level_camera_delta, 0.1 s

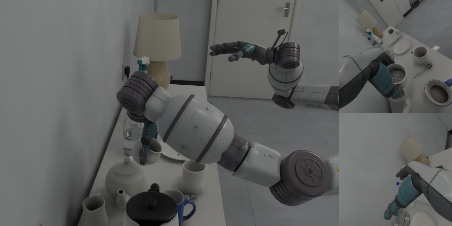R 226 379 1432, -92 13 -37, -37 2 93, 119, tips 21 -14 152, 30 130 154, 6 130 155. L -41 564 986, -7 100 -1, -14 -2 -99, 80, tips 22 -8 153, 30 -108 155, 6 -107 154. Camera 765, 2 41 91, 100 -5 0

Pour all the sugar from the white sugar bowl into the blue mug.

R500500500 L504507481492513510485t502467496i499522498m501511498
